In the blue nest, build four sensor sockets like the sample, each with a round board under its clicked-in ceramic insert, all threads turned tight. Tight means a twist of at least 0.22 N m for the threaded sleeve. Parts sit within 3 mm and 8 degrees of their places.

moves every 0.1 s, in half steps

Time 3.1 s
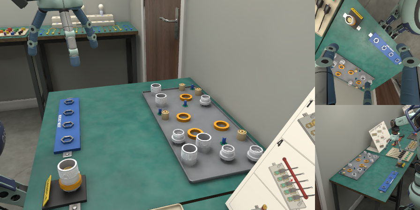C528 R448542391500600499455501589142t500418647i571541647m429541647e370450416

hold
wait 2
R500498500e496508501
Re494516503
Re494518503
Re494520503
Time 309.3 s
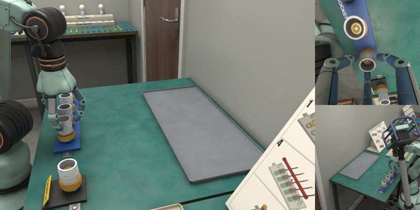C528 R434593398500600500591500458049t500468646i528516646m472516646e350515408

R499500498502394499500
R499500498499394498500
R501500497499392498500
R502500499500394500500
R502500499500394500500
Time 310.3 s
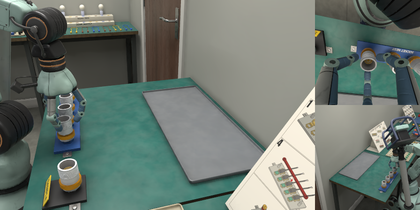C528 R435593398500600500498500600049t500468646i528516646m472516646e350515410

R500500500500408500500
R501500502500426500500
R501500502500458500500
R500500500500486500500
hold
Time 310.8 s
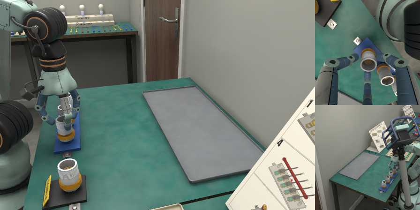C528 R435593398500600500446500584049t500468646i528516646m472516646e351515409

hold
Rt500504500i497498500m504498500
hold
Rt500504500
Rt500504500i497498500m504498500
Rt500504500i497498500m503498500
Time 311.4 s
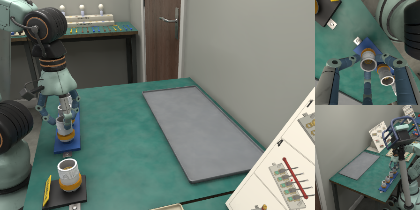C528 R435593398500600500446500584040t500472646i525514646m476514646e351515409

Rt500504500m503498500
Rt500504500i501501500m499500500
Rt500501500i498499500m502499500
Rt500505498i492495497m508495497
Rt500509496i486491494m514492494
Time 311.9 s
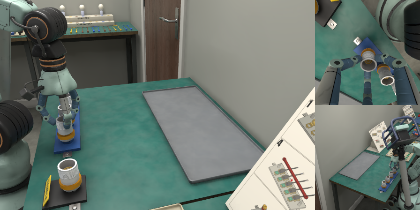C528 R435593398500600500446500584036t500476647i524514646m477513647e351515409

R500500500500504500500t500511495i484491493m515491493
R500502500500530500500
R500502500500560500500i485493494m514493494
R499502498500584500500
R499502498500600500500m514492494
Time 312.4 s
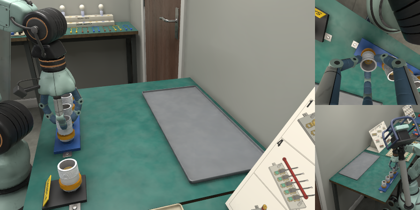C528 R435593398500600500484500599033t500477646i523513646m479513646e350515410

R498502501500606500500
R498504501500608500500
R498504501501608502500
R500504500501608502500
R501504502500608500500
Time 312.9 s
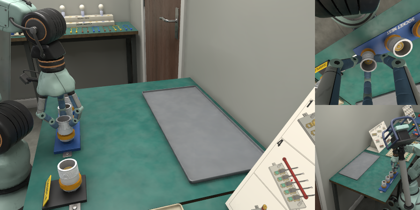C528 R435593398500600500576500565033t500477646i523512646m479513646e350515410

R499504503500608500500
R499504503500608500500
R501504502501608502500
R501504502501608502500i484494494
R501504502500610500500
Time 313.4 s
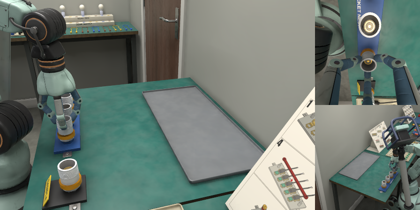C528 R434593398500600500595500469033t500477646i523512646m479513646e350515409

R501504502500610500500
R501504502500608500500
R503504501500608500500
R503504501500608500500
R503504501500610500500
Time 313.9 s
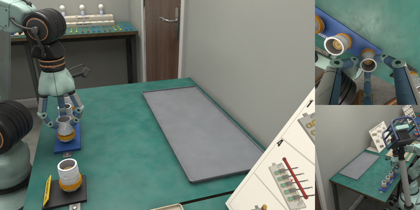C528 R434593399500600500522500402033t500477645i523513646m479513646e350515407

R503504501500610500500
R503504501500610500500
R504504499500608500500
R504504499500608500500
R502504499500606500500
